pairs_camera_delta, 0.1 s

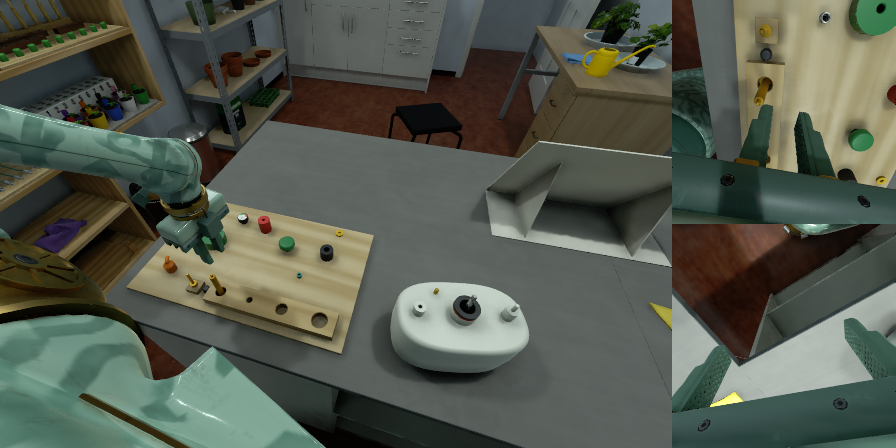R 369 319 262, 0 68 73, -82 -42 39, 110. L -247 56 575, 0 68 73, 43 -66 62, 23. Base. Head 35 47. Camera 597, 0 -68 -74

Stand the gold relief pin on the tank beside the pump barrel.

R: position x=+0 y=+0 z=+0 | L: position x=-51 y=+4 z=+8 rotation rx=-0.2 ry=+0.0 rz=-0.3 | base forward=+0 left=+0 turn_left=+0.0
